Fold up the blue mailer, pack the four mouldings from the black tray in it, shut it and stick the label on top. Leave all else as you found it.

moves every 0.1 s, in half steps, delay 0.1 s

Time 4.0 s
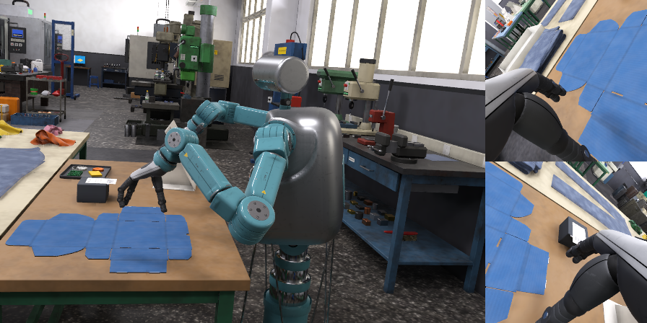C511 R447589673500600500403500523096t515488623i521606624m504606625e489545739 L441597560500600500597500477096t515512623i521394624m504394625e514587519

hold
E490497
E464489
E431478
E403469
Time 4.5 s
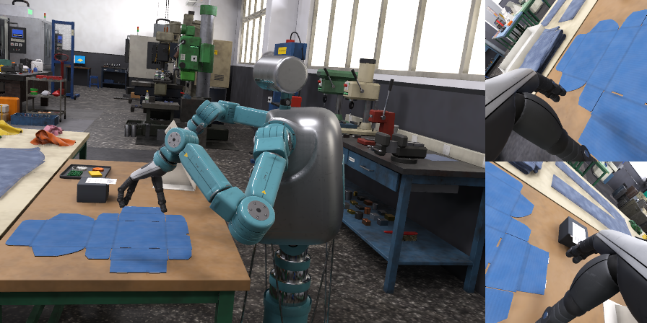C511 R447589673500600500403500523096t515488623i521606624m504606625e489545739 L441597560500600500597500477096t515512623i521394624m504394625e514587519

E391465
E399468
E426477
hold
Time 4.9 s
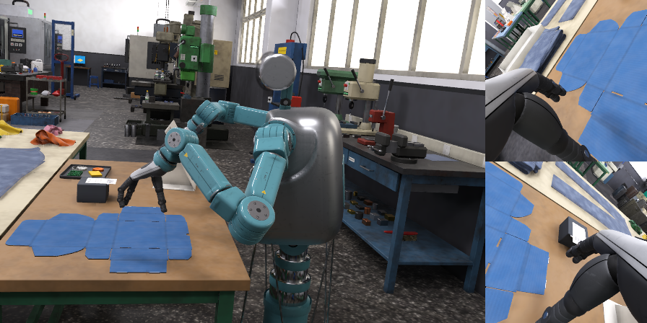C511 R447589673500600500403500523096t515488623i521606624m504606625e489545739 L441597560500600500597500477096t515512623i521394624m504394625e514587519

hold
hold
hold
hold
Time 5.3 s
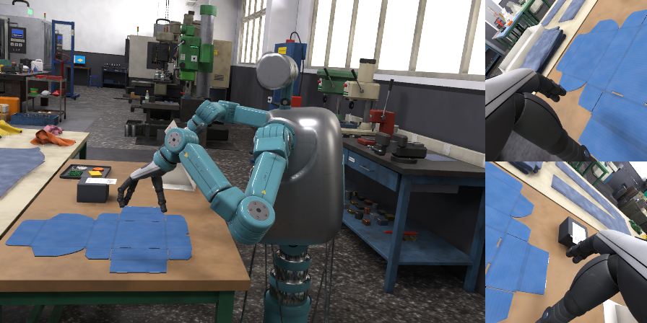C511 R447589673500600500403500523096t515488623i521606624m504606625e489545739 L441597560500600500597500477096t515512623i521394624m504394625e514587519

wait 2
B500500504
B501499515
B502499531
B503498547
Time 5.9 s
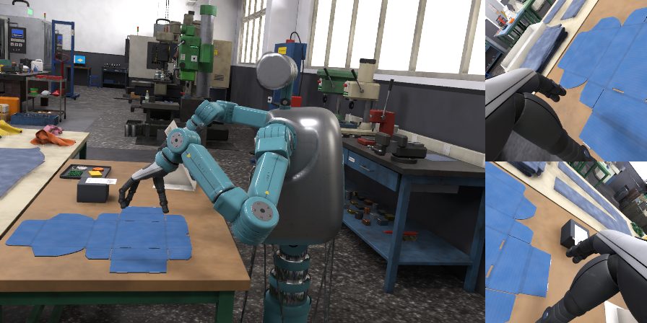C511 R446589670500600500402500520096t515488623i521606624m504606625e487545738 L443596557500600500598500480096t515512623i521394624m504394625e516587518

B503497558
B503497565
B504497568
B504497567
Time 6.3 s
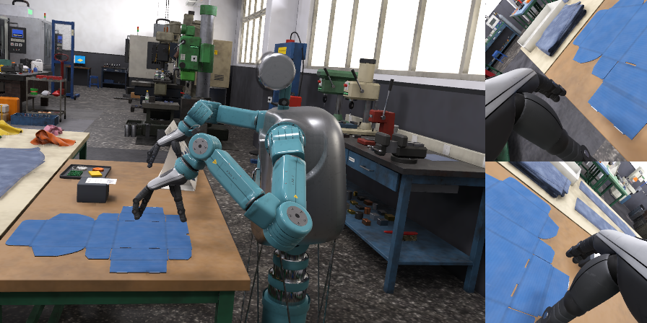C511 R441589650500600500400500502096t515488623i521606624m504606625e471545725 L458596538500600500600500498096t515512623i521394624m504394625e535587514

B504498562
B503498552
B502498538
B501499522
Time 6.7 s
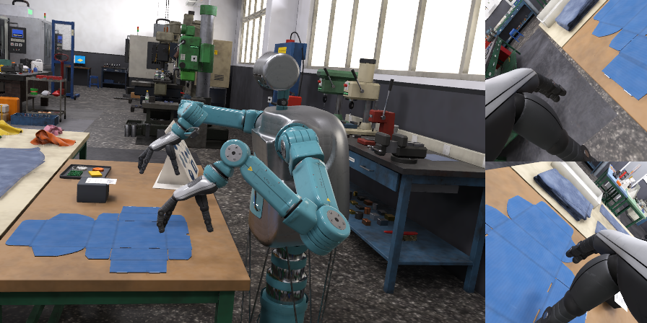C511 R439589632500600500401500486096t515488623i521606624m504606625e454545708 L474597524500600500599500514096t515512623i521394624m504394625e557587513

hold
hold
hold
hold
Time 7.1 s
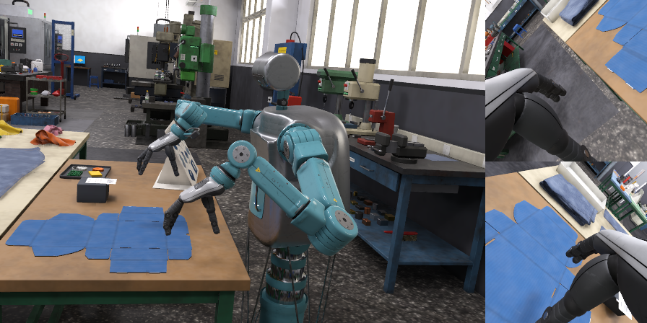C511 R439589628500600500402500482096t515488623i521606624m504606625e451545705 L478597522500600500598500518096t515512623i521394624m504394625e562587513

hold
hold
Re502480502
Re504460503
Re506450501
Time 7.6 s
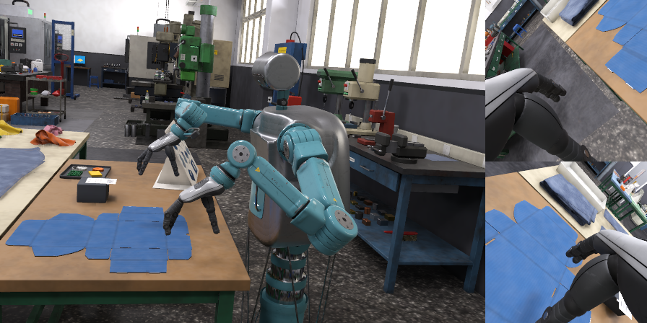C511 R439589628500600500402500482096t515488623i521606624m504606625e452544705 L478597522500600500598500518096t515512623i521394624m504394625e562587513

Re508446499
R500506510498494502500t500505501i500495501m500495500e509462516 L495504513502506502500t500496501i500505501m500505500
R500520531495482503500t500510501i500490501m500489500e510492555 L485514540503518505500t500490501i500510501m500511500
R499532549491470504500t500511501i500488501m500488500 L475522560507530507500t500490501i500512501m500512500
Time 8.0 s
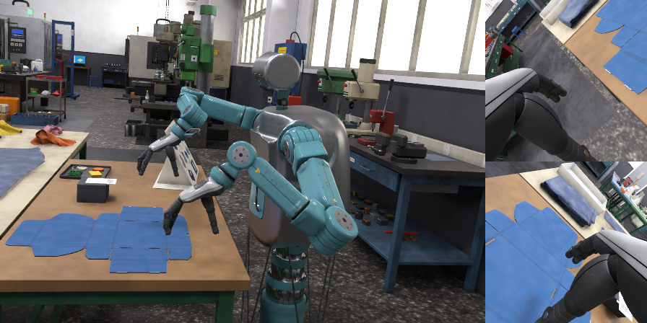C511 R439590629499600499402499479096t515491624i521602625m504603625e453534706 L478597524499600501599501515096t515510624i521398625m504397625e562588514

R500534555489466504500t500513500i500488500m500488500 L471524568506534509500t500488500i500512500m500512500
R502534553491466504500t500503500i500499500m500499500 L471526568506534509500t500497500i500501500m500501500
R504534554491468506500t500512501i500493501m500496500 L474524566508532510500t500487501i500507501m500504500
R504536554491468506500t500503500i500497500m500496500 L474524564508532510500t500497500i500503500m500504500
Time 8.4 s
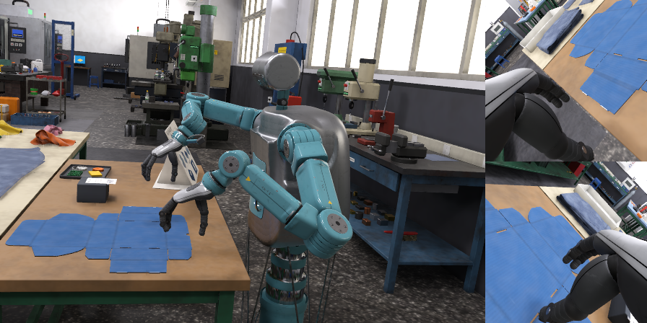C511 R439597640496600492410493456075t515502624i521592626m504593625e458539725 L471603538494600506599507491076t515498624i521408626m504407625e560590515

R504536556491466504500t500509500i500495500m500496500 L474524566506534509500t500493500m500503500
R502534555491466504500t500498499i500503499m500499500 L475524567507534507500t501484499i500509500m500506500
R502534555489468506500t500500499i500501500m500499500 L475524567509532508500t500501500i500500499m500502500
R504536556489468504500t500497500 L476524565508532510500m500501500
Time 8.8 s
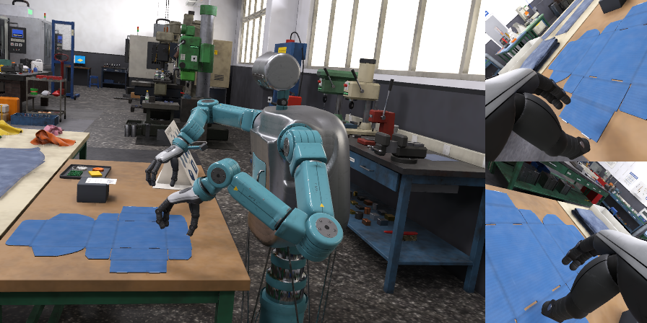C511 R440604651495599484424486436065t515509624i521588626m504589625e469546744 L466608552490599513594513467055t516485625i521417626m504413625e555593516

R506536556491466504500i500498500 L476524565508534510500e467530522
R505532552491468504500m500499500 L479522561506532509500i500498500
R504526545493474505500e536486527 L482518552507526507500
R505522538493476503500e520470514 L484516544505522507500
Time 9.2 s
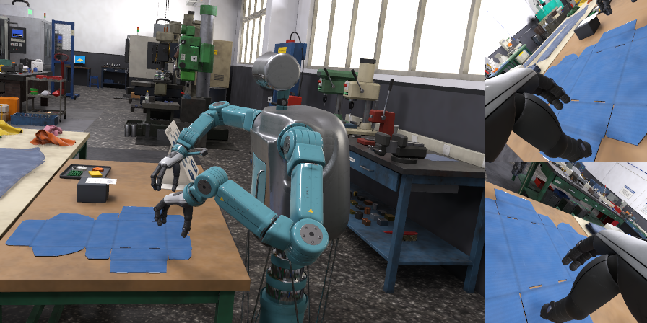C511 R441612663496597476442479422066t515507625i521587626m504588625e482549757 L461612566488597521582522447066t515493625i521413625m504413625e548599520

R503518529495482503500e508466503 L488512534505518505500
R497508518497492504500e500474498 L494506519
Re498490498 L499502506
R500502500 L500500500500500500500
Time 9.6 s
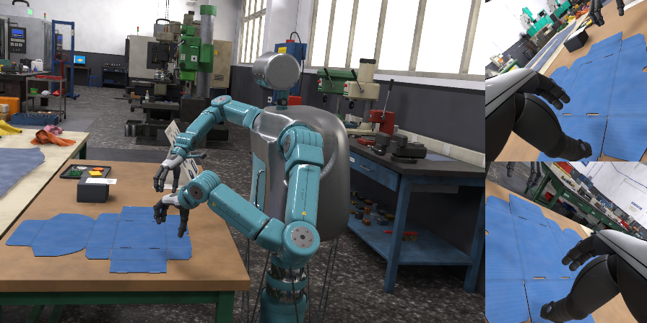C511 R441614668497596472450474417066t515507625i521587626m504588625e484543758 L459614572488596525576525440066t515493625i521413625m504413625e544602523

hold
R500504500 L500504500e502494490
R500514500e498518502 L500516498e503486472
R500528500500500498500e499540506 L500530498e501484460
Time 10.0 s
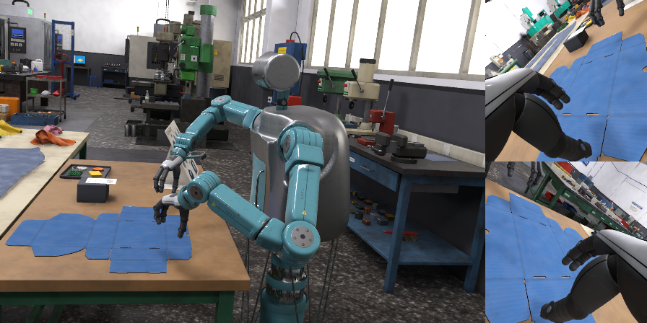C511 R441615668497596473450475417066t515507625i521587626m504588625e484543758 L459615572488596525576525440066t515493625i521413625m504413625e544601522

R500532500e502552509 L498532500e499486459
R500522500e504544509 L498520500e498480465
R500506500500500502500 L502506500e500476476
Le502484488
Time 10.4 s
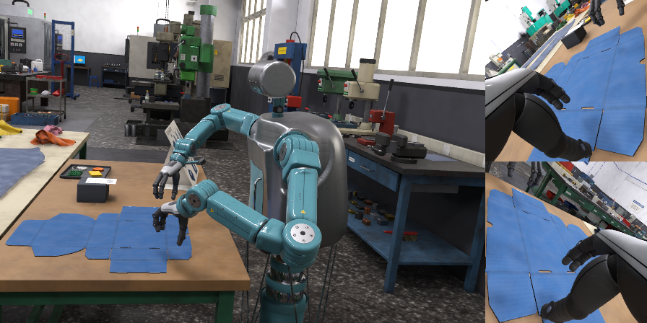C511 R441621668498596473450475417066t515507625i521587626m504588625e485552759 L458621572488596524576525440066t515493625i521413625m504413625e544598514

hold
hold
hold
R503528496 L500526502
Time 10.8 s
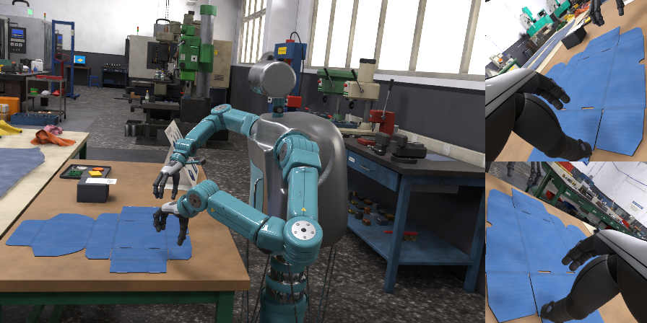C511 R441620668497596473450475417066t515507625i521587626m504588625e485553760 L459621572488596525576525440066t515493625i521413625m504413625e544596513

R503554494500498500500 L499554506
R501564494 L499564508
R501556496 L499556506
R500542498 L500542502
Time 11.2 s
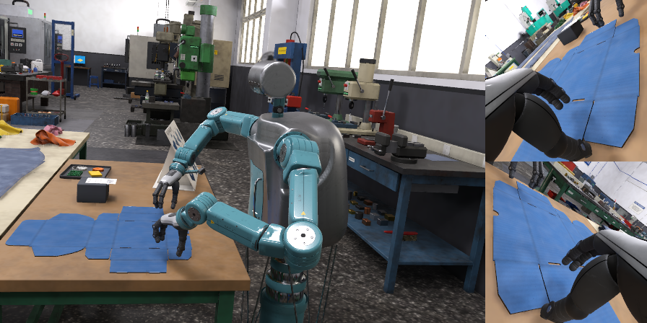C511 R441631667497596473451475417066t515507625i521587626m504588625e482556758 L458631573488596525576525440066t515493625i521413625m504413625e546599515

R500528500 L500528500
R500514500
L500512500
Rt501499500
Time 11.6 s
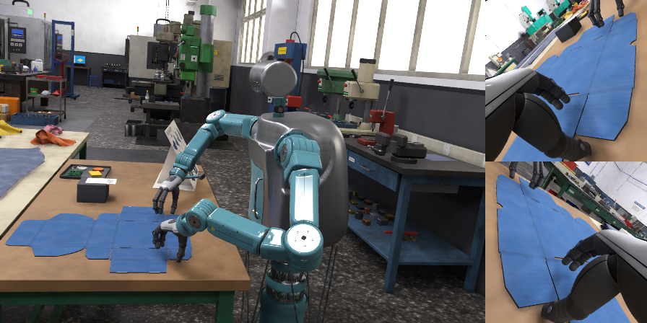C511 R442634666497596473451475416065t514507624i521587626m504588625e480560757 L459634573488596524576525440065t515493625i521413625m504413625e546601517

hold
L500510502t499502499
R501510496 L497508508
R502508490t501499500 L495506515
R502506488496502499500 L494504519t500501500
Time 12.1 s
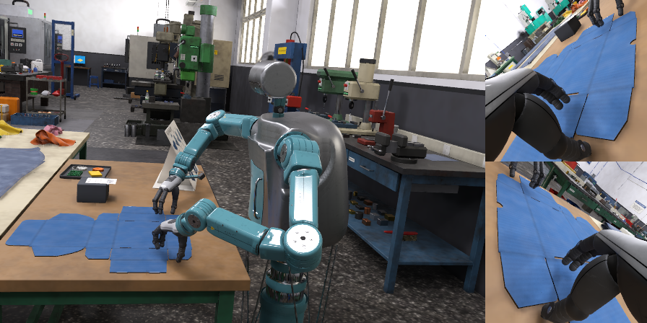C511 R442635666497596474451476416066t515506624i521587626m504588625e480560756 L459635573488596524576524440065t515493624i521413625m504413625e546601517

R502504488 L494502519
R503504486t504502501 L494502519t502499501
R503504486t504503501 L495502517t502498501
R502502490 L498502510t503497501
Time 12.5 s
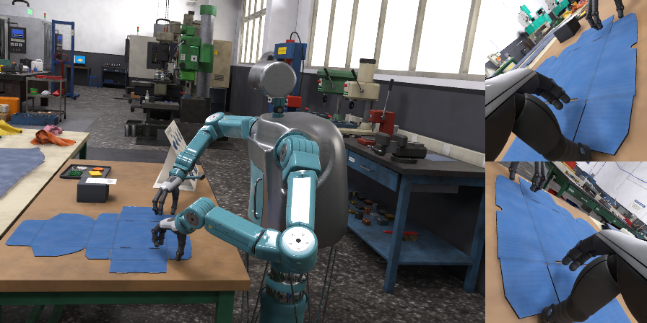C511 R442634663497596473450476417068t513504624i521587626m504588625e480562756 L457634577488596524576524440069t513496624i521413625m504413625e544604519

R503502494t505505501 L501500506
R501498496t506506501 L501498504t504494501
R500496498t506507501 L499496504t505494501
R500490498t507508501 L499490504
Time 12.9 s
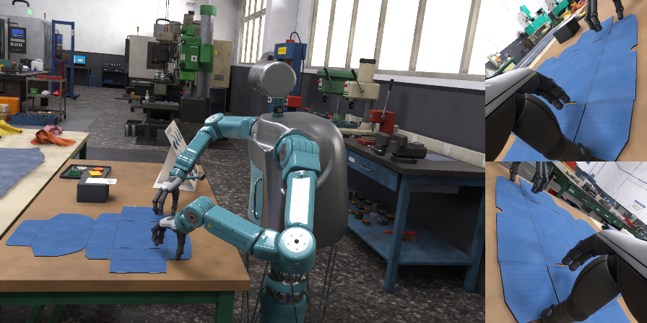C511 R442634662497596473450476417069t513503624i521587626m504588625e479563756 L457634578488596524576524439070t513497624i521413625m504413625e543604519

R503484496t507508500 L499484506t505493500
R503480494t507509500 L501480506t506492500
R501478492 L501480506502500500500t507490500
R501478492t507510500 L499478508t507489501
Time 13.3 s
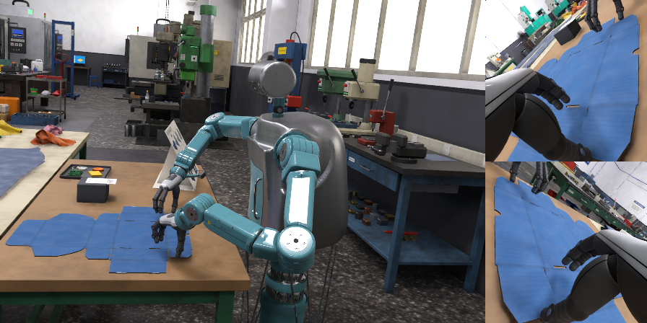C511 R442632662497596473450475417069t514503624i521587626m504588625e480562756 L457632579488596524576525439071t513498624i521413625m504413625e542603519

R502478490t507511500 L498478512t507489501
R502476488t508512500 L499476514t508488501
R503472484t508513500 L499474516t508487500
R503472482492500499500t508514500 L496474520510498502500t508486500
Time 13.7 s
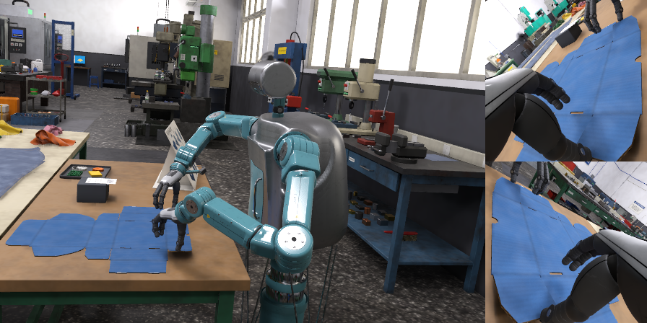C511 R443627661497596473451475417070t514502624i521587626m504588625e480560756 L457627580488596523575524439070t513498624i521413625m504413625e540603518

R504474480486500497500t508515500 L496476522516498503500t509486500
R504476478480502496500t509516500 L496478524520500504500t509485500
R505478474478502496500 L497480528520500502500t510484500
R505484470478500496500t510517500 L494486531522498502500t510483500
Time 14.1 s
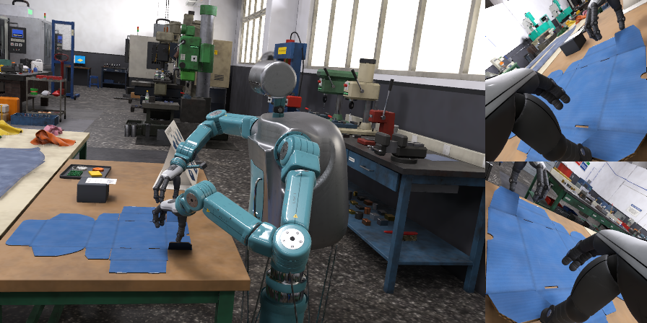C511 R443621658498595467450471418070t513502624i521587626m504588625e480559757 L456621583487594530575530440071t513498624i521413625m504413625e539603518

R504490466476500496500t511518500 L493492535524498504500t510483500
R504498466474502495500t511519500 L493500537524498504500t510483500
R502510466476502496500t510516500 L492510541524498504500
R500516465484502499500t502503501 L490514541515498505500t499499501
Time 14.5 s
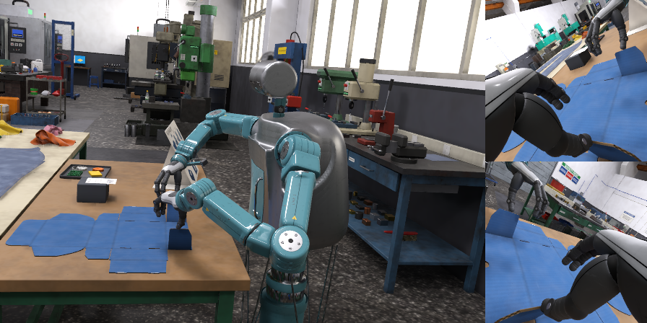C511 R445616651502590456450462422055t522517623i521587626m504588625e479559755 L456616589486589542574538445055t524482623i521413625m504413625e538605521

R503510464489502502500t498495502 L492510541t497504501
R507510465t496493501 L495510538t495507501
R506516467t495491501 L494514533t494508501
R503520470t494491500 L493518529t494508500
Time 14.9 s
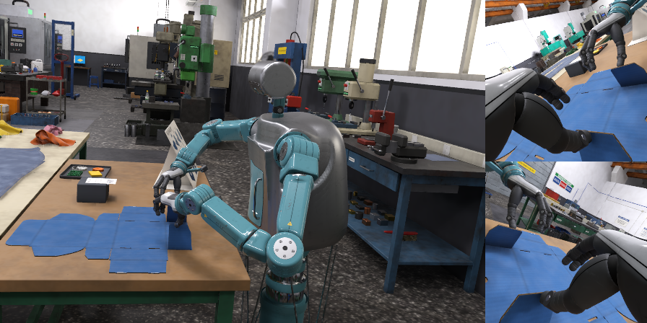C511 R446618643502586449449457425055t522517625i521587626m504588625e477570753 L454618598484586548574543448056t521483624i521413625m504413625e537611526

R503522472t494492500 L495520528t495507500
R505524474t495494499 L497524526t497506500
R506526477t497495499 L496528524t498505500
R503528482t498497499 L496528520
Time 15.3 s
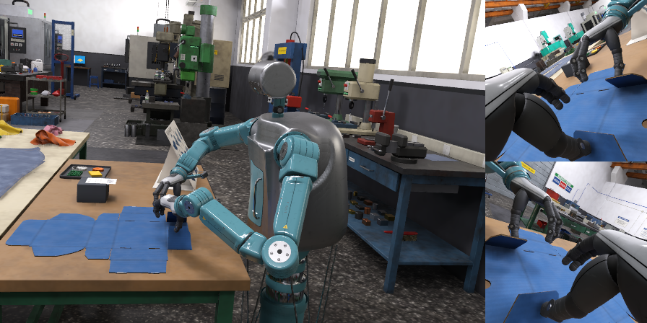C511 R447622637502586449449457426064t516508625i521587626m504588625e475578748 L453622603484586548574543448064t515491625i521413625m504413625e535614531

R502528488 L497528514t499503499
R502524490 L498526510
R501520492 L499522508
R501512496 Lt500501500
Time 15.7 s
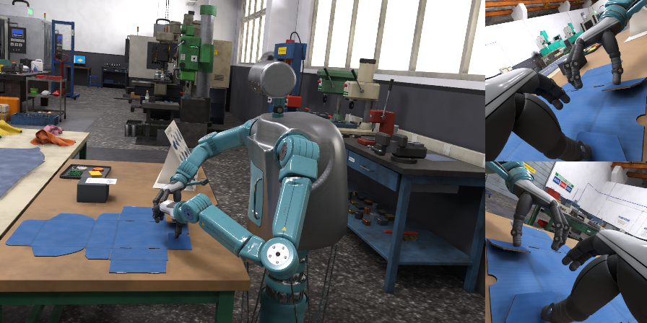C511 R447628634501586449449457426067t514505624i521587626m504588625e475583745 L452628607483586548574543448068t514495624i521413625m504413625e536617534

R500506498t501500500 Lt501500500
hold
Rt501501501 L500502500t501499500
R500500500
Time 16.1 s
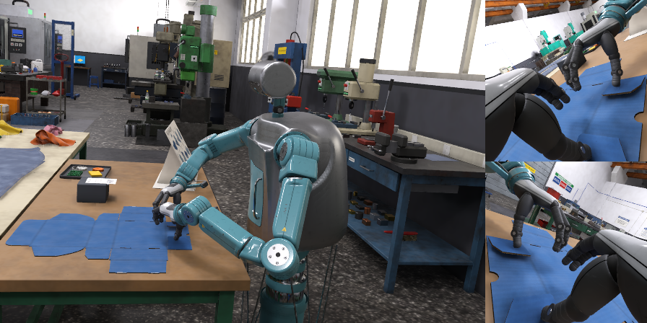C511 R448630633501586449449457426067t514505624i521587626m504588625e475585745 L452630607483586548574543448068t514495624i521413625m504413625e536617534

Rt501501501 Lt501499500
Rt502501500e490484498 L500500500
Rt502501500e484474497 Lt501499500
Re484474497
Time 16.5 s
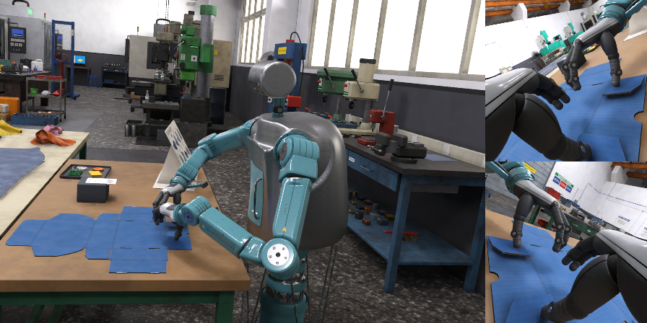C511 R448630633501586449449457426066t515506625i521587626m504588625e474583745 L452630607483586548574543448067t515495624i521413625m504413625e536617534

R498486510504500501500 L502486490498500500500t501499501
R495452530512500502500e487424518 L506452469490500498500e488482477
R487432546518502503500t500501499e491394525 L504432448482500497500
R474438552520502502500t499500500e496390520 L493438440480500496500
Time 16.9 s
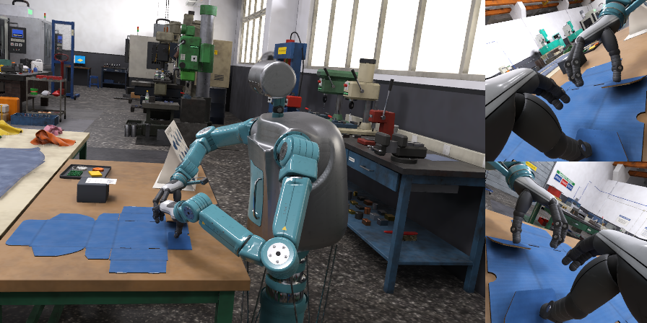C511 R447626636500588452449459424066t516506625i521587626m504588625e471574746 L452625604484588545574541447066t516494625i521413625m504413625e535615532

R458456549518500501500t499500500e498398512 L479454439482500497500t499500499
R445470547516498501500 L463470436484502497500
R431484542516498501500 L451484434486502497500
R418494538512500502500 L437496433488500498500
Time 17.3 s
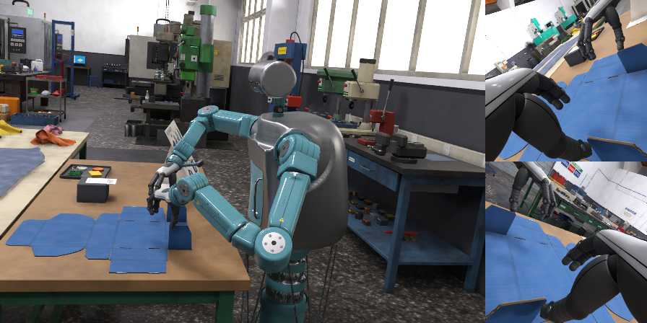C511 R439616647499593464450468420066t515506625i521587626m504588625e471552748 L449615591486593533575532442066t515493624i521413625m504413625e528607525

R419500532509502504500 L438504442492498499500
R439504521e481450458 L454506463496500499500
R463506513e489492482 L469506480496500499500
R470508511502500498500e491508492 L474506487
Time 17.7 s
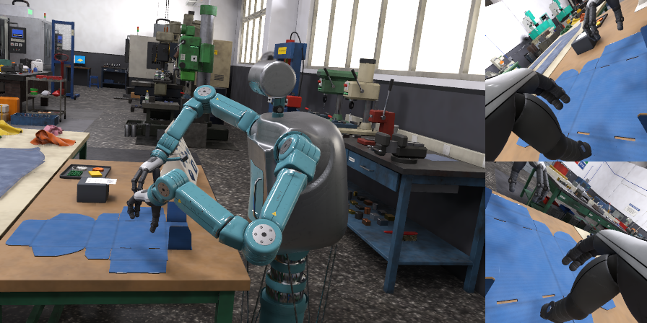C511 R424615654497595470450472418066t515506625i521587626m504588625e466534738 L437615579487595528575528440066t515494624i521413625m504413625e521602523

R470508507e492504490 L474506485
R471508505502500500500 L475506483
R471506505 L475504483
R452512507502500500500 L457512478498500500500
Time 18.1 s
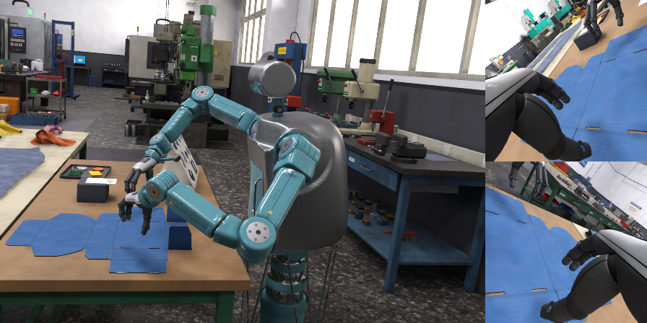C511 R417617655498596471450473417066t515506625i521587626m504588625e464535736 L431616576488596527575527440066t515494624i521413625m504413625e517601525

R423520508 L429520467496500499500
R409532506502502500500 L415532462
R414540502 L418540469
R423548498 L427548476
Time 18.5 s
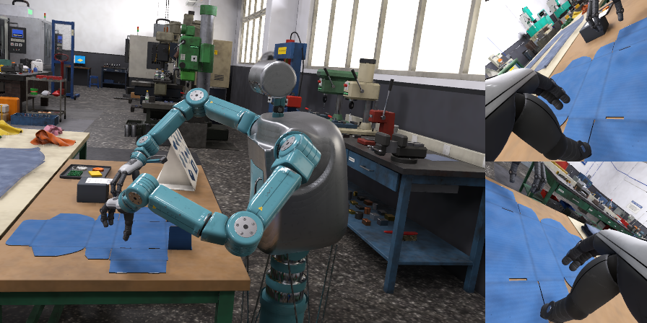C511 R403621657498596472450475417066t515507625i521587626m504588625e458538727 L418621569488596525575525439066t515494624i521413625m504413625e508599529

R428554495 L431554479
R446552496 L448552486
R474544497 L477544494
R496528501502500502500 L496528499
